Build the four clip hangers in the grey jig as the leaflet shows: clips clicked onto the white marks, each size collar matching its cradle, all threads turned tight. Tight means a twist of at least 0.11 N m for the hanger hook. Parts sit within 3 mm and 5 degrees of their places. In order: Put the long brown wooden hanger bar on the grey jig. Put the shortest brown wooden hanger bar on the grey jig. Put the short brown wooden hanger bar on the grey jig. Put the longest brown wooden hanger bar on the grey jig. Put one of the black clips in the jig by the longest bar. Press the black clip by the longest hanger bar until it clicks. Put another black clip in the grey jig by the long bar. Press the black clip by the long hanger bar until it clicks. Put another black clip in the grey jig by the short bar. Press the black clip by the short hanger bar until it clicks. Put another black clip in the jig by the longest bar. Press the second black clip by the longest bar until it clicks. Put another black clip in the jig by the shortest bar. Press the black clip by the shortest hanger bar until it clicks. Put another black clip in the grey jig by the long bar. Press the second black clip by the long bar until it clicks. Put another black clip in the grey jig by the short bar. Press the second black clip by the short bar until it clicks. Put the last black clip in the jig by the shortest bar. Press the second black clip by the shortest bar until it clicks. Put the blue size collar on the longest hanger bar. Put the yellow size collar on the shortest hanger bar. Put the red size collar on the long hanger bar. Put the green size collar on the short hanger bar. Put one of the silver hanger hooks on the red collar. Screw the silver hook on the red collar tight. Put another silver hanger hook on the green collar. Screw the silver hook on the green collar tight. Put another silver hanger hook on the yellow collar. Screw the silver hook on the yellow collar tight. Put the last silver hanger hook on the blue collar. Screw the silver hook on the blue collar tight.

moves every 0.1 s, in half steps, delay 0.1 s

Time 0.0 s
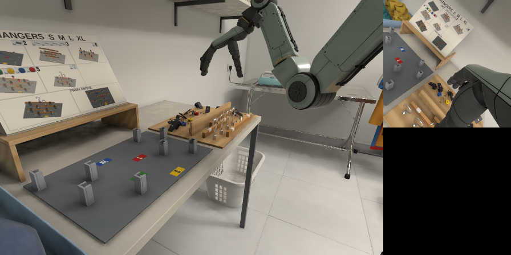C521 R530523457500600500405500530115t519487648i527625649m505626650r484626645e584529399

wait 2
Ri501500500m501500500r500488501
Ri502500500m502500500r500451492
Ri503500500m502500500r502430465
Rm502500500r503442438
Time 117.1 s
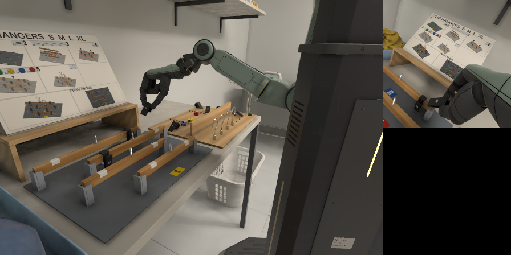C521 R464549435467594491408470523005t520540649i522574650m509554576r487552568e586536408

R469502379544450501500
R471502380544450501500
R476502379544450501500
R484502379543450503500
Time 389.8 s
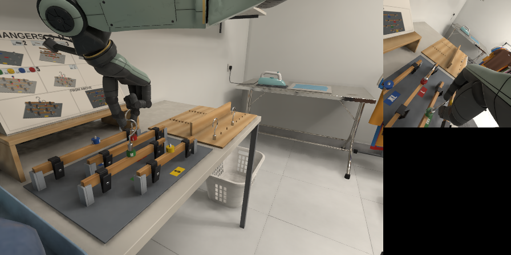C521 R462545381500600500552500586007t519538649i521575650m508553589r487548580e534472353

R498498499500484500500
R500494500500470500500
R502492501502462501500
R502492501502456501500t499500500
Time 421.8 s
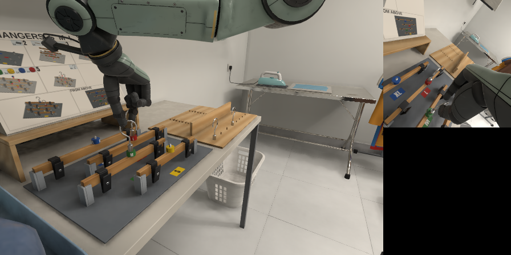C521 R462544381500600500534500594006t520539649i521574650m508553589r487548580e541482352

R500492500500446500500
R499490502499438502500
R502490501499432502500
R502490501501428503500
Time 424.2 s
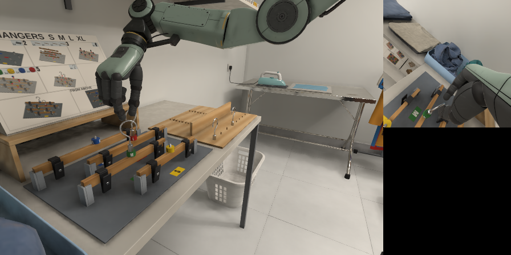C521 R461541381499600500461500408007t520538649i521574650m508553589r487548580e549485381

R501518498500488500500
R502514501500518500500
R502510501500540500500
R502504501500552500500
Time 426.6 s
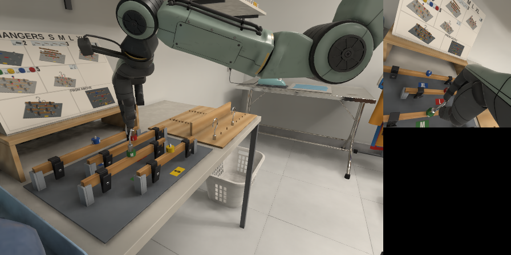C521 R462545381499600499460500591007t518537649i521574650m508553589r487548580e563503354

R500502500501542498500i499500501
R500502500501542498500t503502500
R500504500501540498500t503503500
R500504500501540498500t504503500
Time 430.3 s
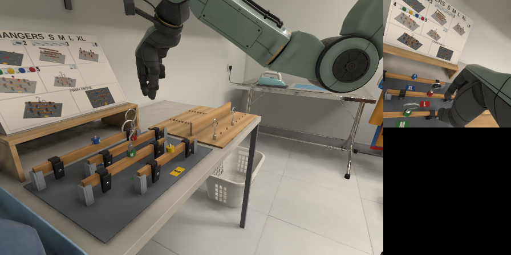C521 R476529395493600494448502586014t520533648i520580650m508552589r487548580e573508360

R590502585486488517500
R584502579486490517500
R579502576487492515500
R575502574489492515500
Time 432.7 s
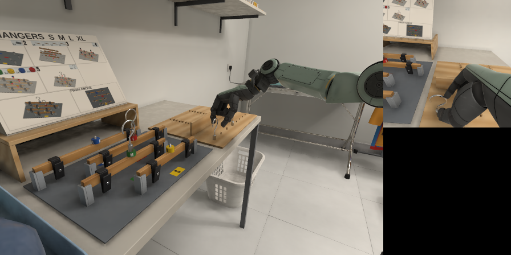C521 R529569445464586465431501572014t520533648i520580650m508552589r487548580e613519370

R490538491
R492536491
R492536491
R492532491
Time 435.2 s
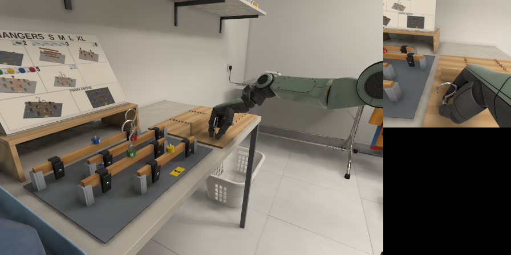C521 R526579443464587465431500572001t519541649i522569650m508553582r487548574e612519370

R500444500500500500500t501507498r500501497
R500464500t502509498i501492498m500501497
R500488500t502510497i502491497m500501497r500501498
Rt502508498i501492498r500501498
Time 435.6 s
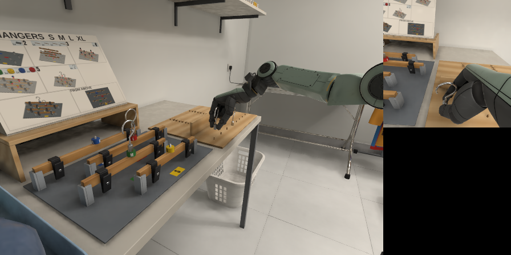C521 R526570443464587466431500573001t519541649i522569650m508553578r487549570e613519368

Rt501506499i501494498m500500499r500501498
R497498497500498500500m500500501r500501500
R482490477503488499500
R466482456505476497500r500500501
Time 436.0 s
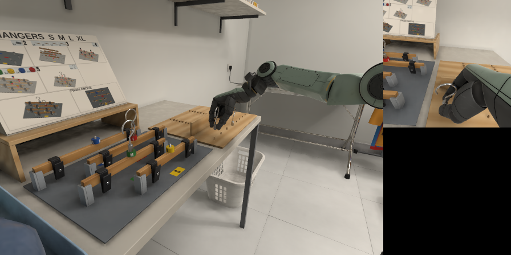C521 R526570442465587466430500571002t519541649i522569650m508554577r487551569e612519368

R449476436506464495500
R439470422506456495500t502508498i501493498
R435466414503454497500t502509497i501491497m500500499r500500499
R433466414501454498500t502510497i501490497r500501499
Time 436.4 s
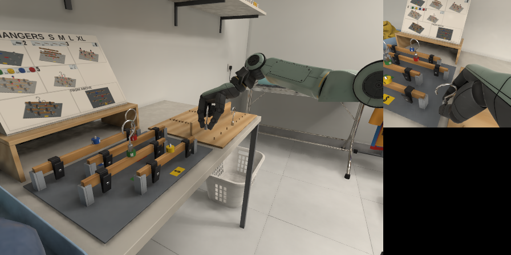C521 R514564427478590462413500549002t520541649i522569650m508554578r487551569e609518369

R435466414499452497500t502511496i501489496r500501498
R435466414497452497500t502513496i502488496m500500499
R433468414494452498500i502487496
R433470414494452500500
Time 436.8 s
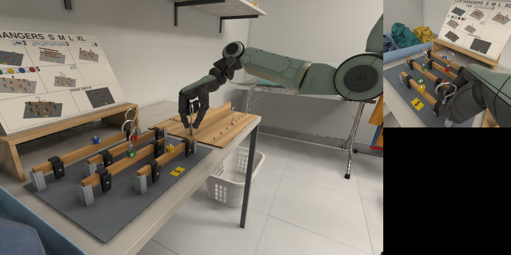C521 R501557407495590457401502515001t520542649i522569650m508554577r487552567e599516374

R438478419492456499500
R443492427489460501500
R463518452493474502500
R485538481496490501500
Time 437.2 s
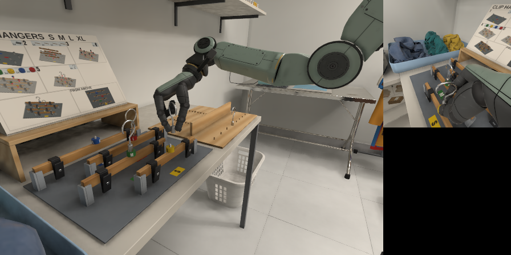C521 R488554391510588453402502483001t520542649i522569650m508554576r487552567e584510379

R497530495
hold
Rt503511497i502489496m500500499
Rt502507498i501493498
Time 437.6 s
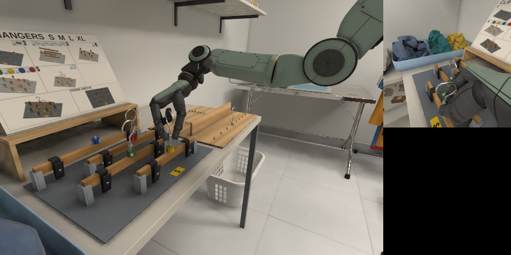C521 R487559389511587452402502481001t520542649i522569650m508554576r487552567e581509379

Rt502506498i501495498m500500501r500500501
R500504500r500499502
R502506501501498498500m500500502
R502508501t501506499
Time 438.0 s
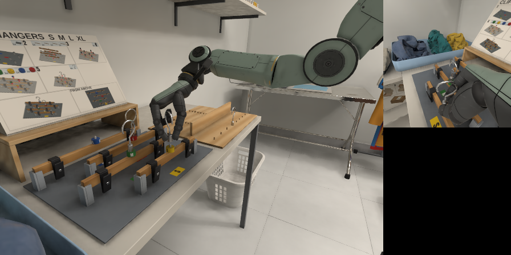C521 R487560389511587452402502481002t521541648i522570650m508554577r487551569e581509379

R499508502501500498500
R500510500
R500508500
R500508500
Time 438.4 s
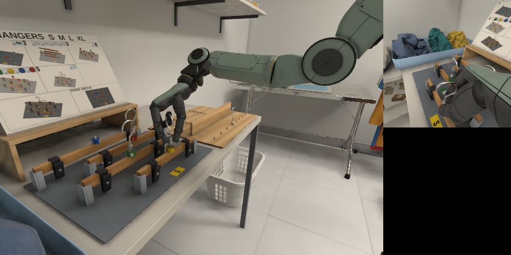C521 R487562389513587452402504480002t521541649i522570650m508554578r487551569e581508380

R500506500
hold
hold
hold
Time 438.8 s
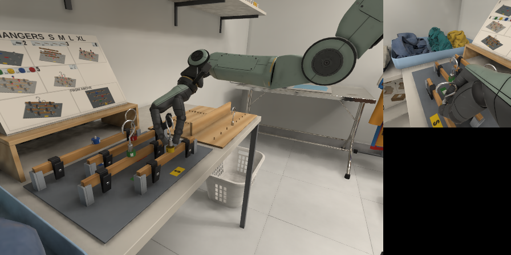C521 R487563389513587452402504481002t521541649i522570650m508554578r487551569e581508380

R498502499
hold
R497500501
R499500502
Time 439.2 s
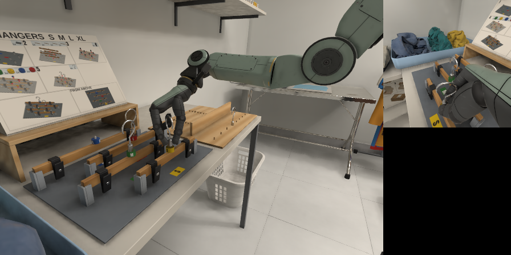C521 R487563389513587452402504481002t521541649i522570650m508554578r487551569e580508380

R503500503
R505500504
R506500502
R504500499i501492498m500499501
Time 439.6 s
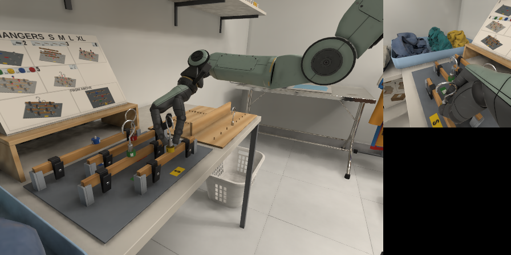C521 R488563390513587452402503481001t521542649i522570650m508554578r487551569e581508380

R505500497501500498500t500507498i501491497m500499500
R503500497t500508498i501489497m500500499r500501499
R499500496t501507498i501491497m500501498
R497500497t501508497i501490497
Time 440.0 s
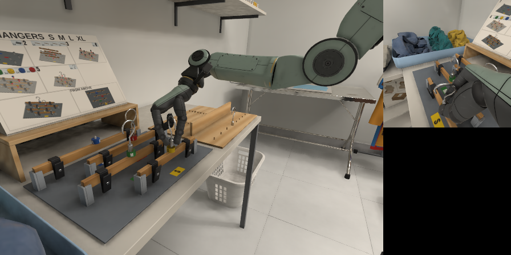C521 R488563389513587452402504481001t520542649i521569650m508553577r487551569e581509379

R497500497t501506498i501494498
R494500498m500500501r500499500
R496500501r500499501
R497500503m500499502
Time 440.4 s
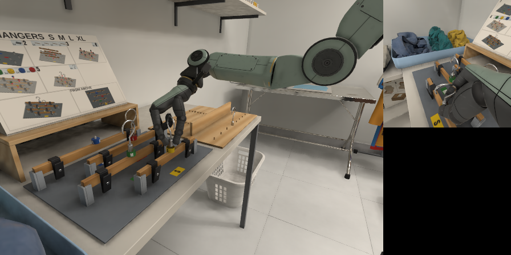C521 R487563389513587452402504481002t520540649i522569650m508554577r487551568e581508379

R501500503
R504500501
hold
hold
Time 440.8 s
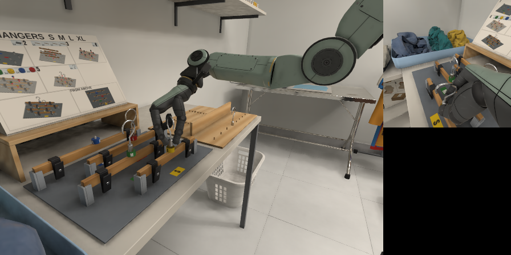C521 R488563389513587452402504481002t520541649i522569650m508553578r487551569e580508380

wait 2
R500502500499498502500
R500504500
R500506500500500500500
Rt501507498
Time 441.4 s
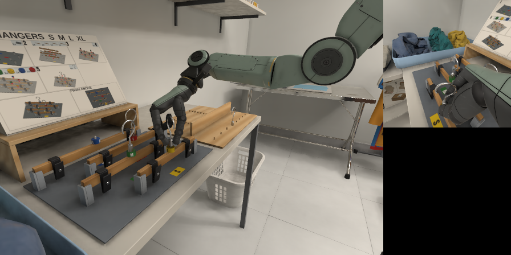C521 R488563389513587452402503480001t521541649i522569650m508553578r487551569e580508380

Rt501509498i501493498m500500499
R502500501t501510498i501492498r500501499
R502496501t501511497i502490497m500501498
R501494498t501512496i502488496
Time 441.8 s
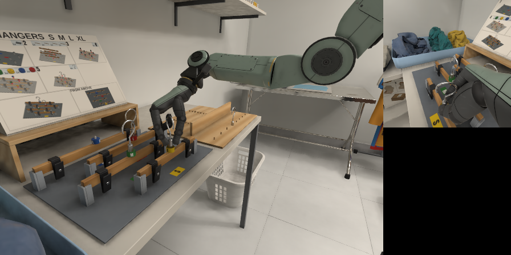C521 R488563390513587452402503480001t521541649i522569650m509553578r487551569e580508380

R501492498t500507498i501492498r500500499
R500492500t500505498i500494498
Ri501494498m500500501r500499501
Rt501506499m500499502
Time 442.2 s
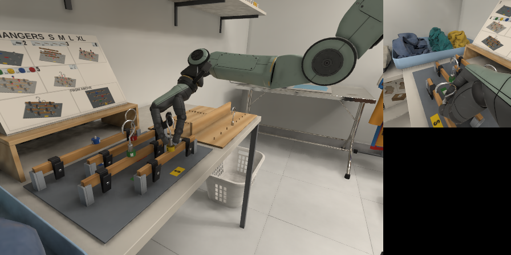C521 R488562389513587452402504480002t520541649i521570650m509554576r487552568e581508380

hold
R500498500
R500492500
R500486500
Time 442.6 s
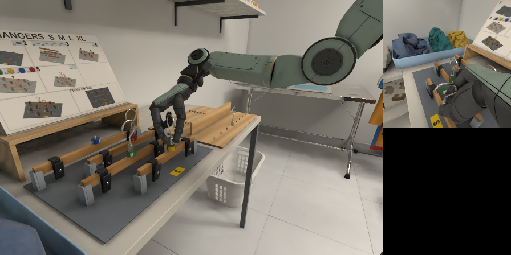C521 R488562389513587452402504480001t520541649i522569650m509553578r487551569e581508380

R500488500
hold
Rt501507498r500500501
Rt501509498i501492498r499500500
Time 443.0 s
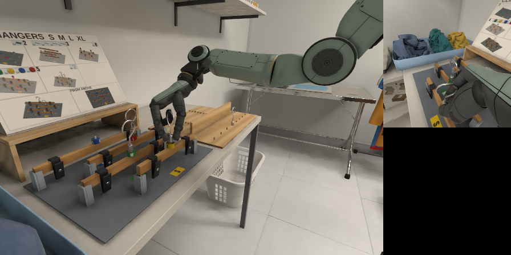C521 R488560389513587452402504480001t520541649i522569650m509553578r487551569e581508380

Rt501510497i501491497m500501499r500501499
Rt501511496i501489496m500501498
R500500500t502512496i502487496r500501499
R500502500503500499500t502513496r500500499
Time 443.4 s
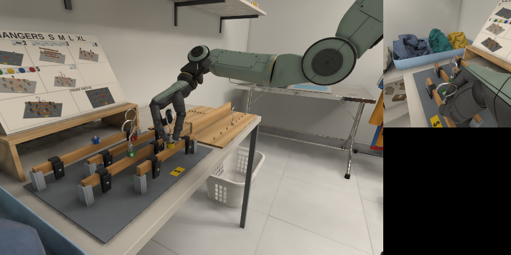C521 R488560389513587452402504480001t520542649i522569650m509554577r486552569e581508380

hold
R498502499503498499500
hold
R500502500501498498500
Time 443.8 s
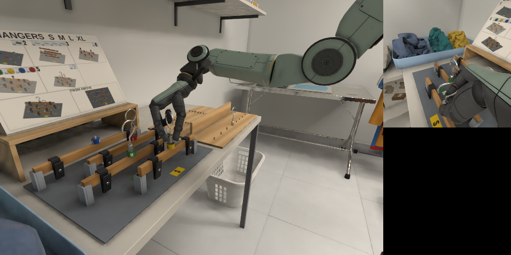C521 R487560389514587454402505480001t520542649i522569650m509554576r486552568e580508380

R500504500501498498500
R500504500
R500506500
R500508500503500499500
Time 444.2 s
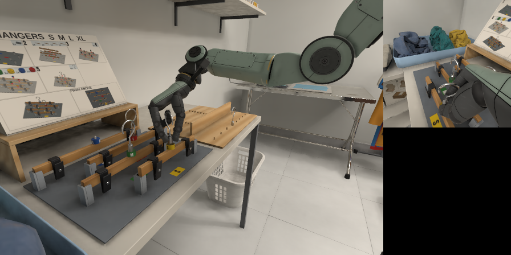C521 R487561389515588454403506478001t521542649i522569650m509554576r486552568e579508380

R500510500
R501512498
hold
hold
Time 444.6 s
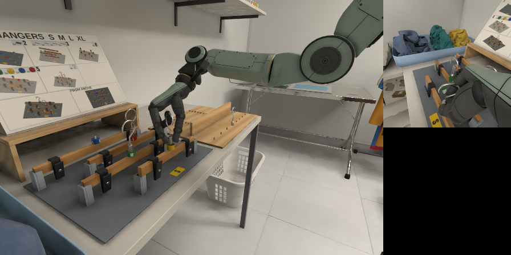C521 R487561390516588455403506478001t521541649i522568650m509554576r486552568e579507380

hold
R499506497
R496506499
hold
R499506502t500513496m500500499
R501506503
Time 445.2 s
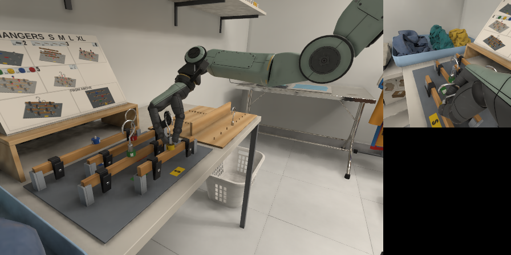C521 R487562390516588455403506478001t521541649i522568650m509554576r486552568e579507380

R504506501
R506506500
R506506500
R505506497
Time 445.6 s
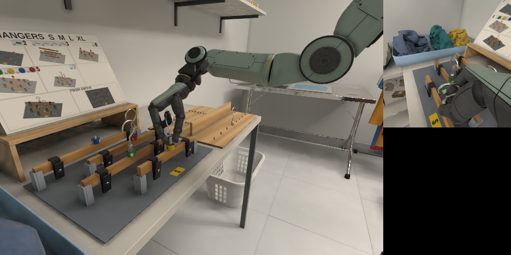C521 R487562390515588455403506478001t521542649i522568650m509554575r486552568e579507380

R504506495
hold
R500506494
R497508495
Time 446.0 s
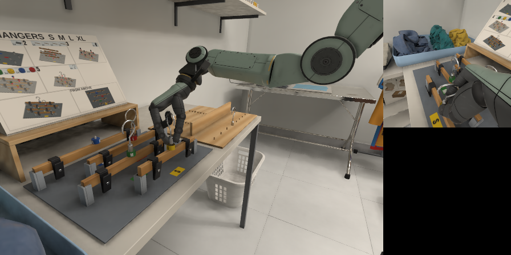C521 R488562389515588455403506479001t521541649i522568650m509554575r486552568e580508380

R497506497
R496506499
hold
R500506500
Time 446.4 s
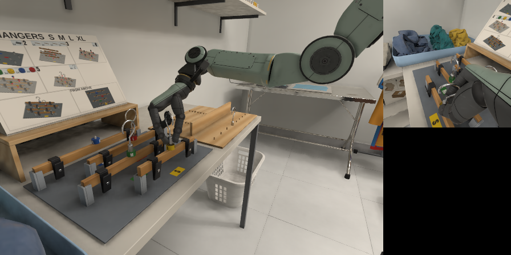C521 R487562389516588455403506478001t521541649i522568650m509554575r486552568e579507380

R504506499
hold
hold
hold
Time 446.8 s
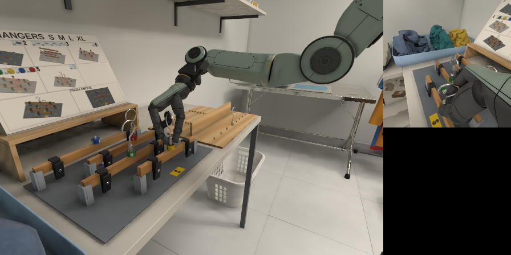C521 R487562389515588455403506478001t521541649i522568650m509554575r486552568e579508380

R498506499
R494506498
R496506501
R499506504
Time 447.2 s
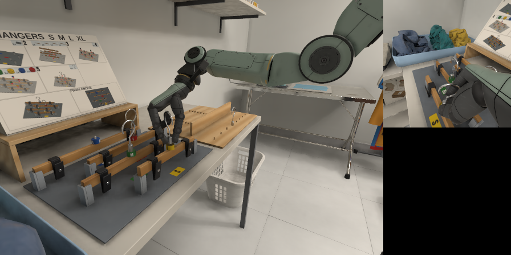C521 R487562390516588455403506478001t521541649i522567650m509554575r486552568e579507380

R503506505
R507506504t499514496
R510506503
R510506501
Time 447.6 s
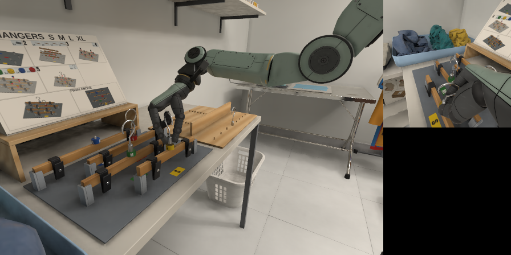C521 R487562390515588455403506478000t521542649i522569650m509554575r486552568e579507380

R508506496
R505506491
R503506490
R499506491
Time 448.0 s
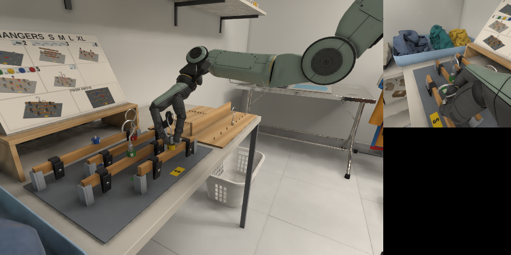C521 R488562390515588455403506479000t520542649i522569650m509554575r486552568e580508380

R494506492
R493506496
R494506500
R495506503
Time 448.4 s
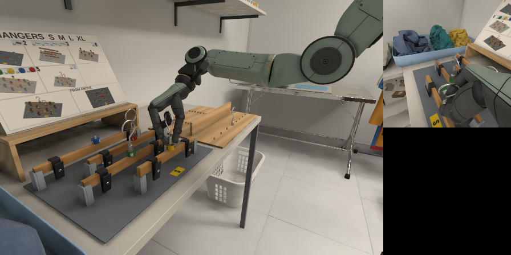C521 R487562389516588455403506478000t520542649i522568650m509554575r486552568e579508380

R501506503
R506506502
hold
hold
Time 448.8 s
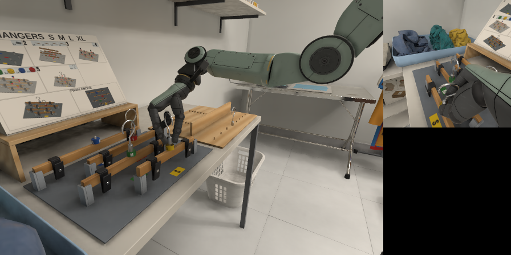C521 R487562389516588455403506478000t521542649i522568650m509554575r486552568e579507380

R504494501
R504484501
R502486501
hold
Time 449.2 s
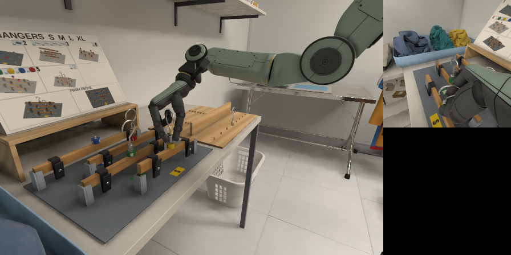C521 R487560390516588455403506479001t519541649i522568650m509554575r486552568e579508380

hold
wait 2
R499500497502500501500
hold
R501500498504500499500
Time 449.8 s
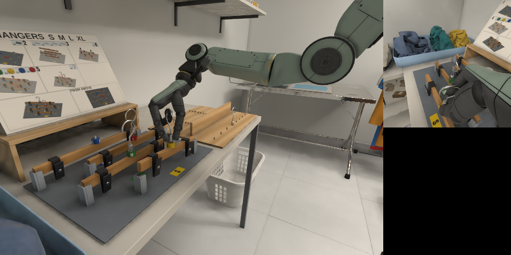C521 R487560389515588456403506479001t519541649i522568650m509554575r486552568e580508379

hold
R499500497502500501500
R498500499502500501500
R500500500504500499500
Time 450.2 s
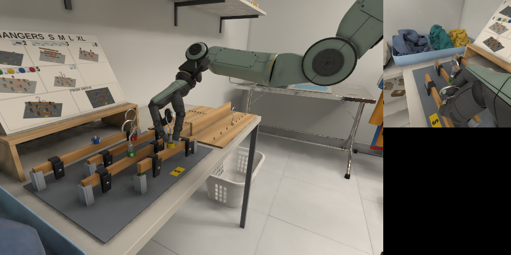C521 R487560389515589457402507479001t519541649i522568650m509554575r486552568e580508379

hold
R501500498503500499500
R501500498504500499500
hold
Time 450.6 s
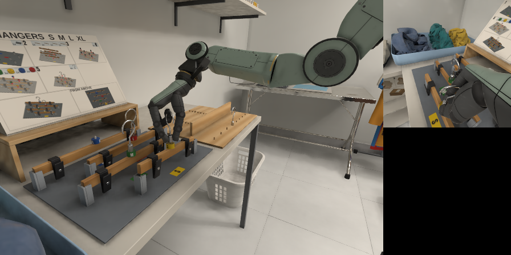C521 R487560389515590459402507479001t519541649i522568650m509554575r486552568e580509378

R500500500502502501500
R500500500502502501500t502513496
R501500498504500499500
hold
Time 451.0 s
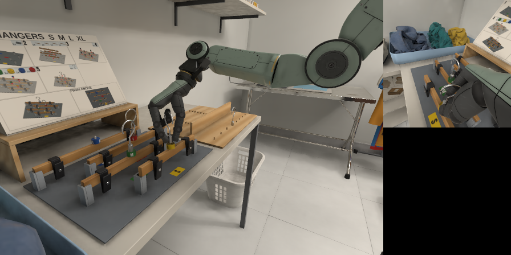C521 R487560389515591461402507481000t519542649i522568650m509554575r486552568e581509377

R500500500503500499500
R500500500504500501500
R500500500504500501500
hold
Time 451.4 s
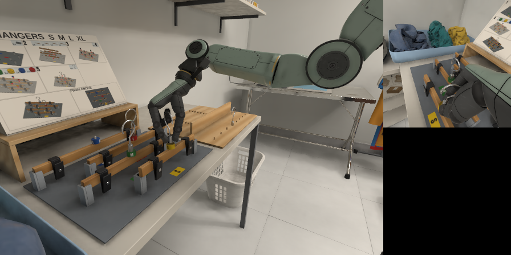C521 R487560389515592463402508481000t520542649i522568650m509554575r486552568e582510376

R501500498503502499500
R501502498504502499500
R500504500
R500506500
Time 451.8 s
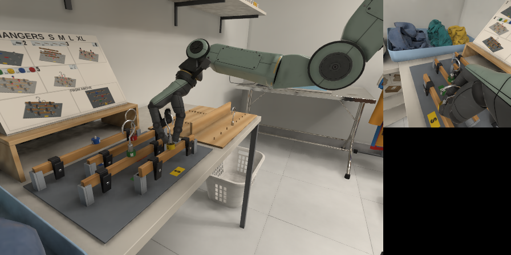C521 R487561389515593465402509482000t520542649i522568650m509554575r486552568e582510376

R500510500
R500512500
hold
R501510498
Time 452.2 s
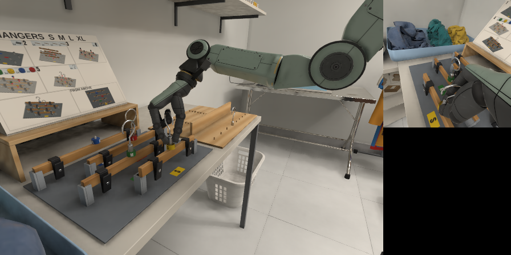C521 R487561389514593465402508482000t520542649i522568650m509554575r486552568e582510376

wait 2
R499508497
R496508499
hold
R499508502
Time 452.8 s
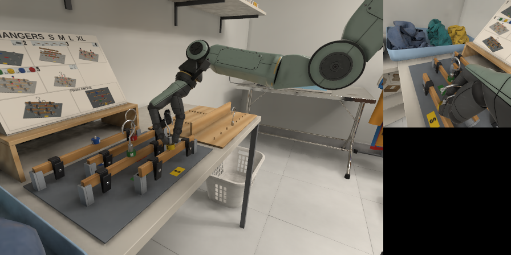C521 R487562389514593465402508482001t520541649i522567650m509554575r486552568e582510376

R504508501
R506508502
R506508500
R506508500
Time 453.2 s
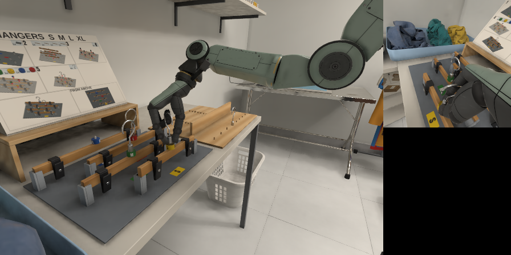C521 R487562389514593466402508482000t521541649i522568650m509554575r486552568e582510376

R505504497
R504504495
R502504494
R499506496
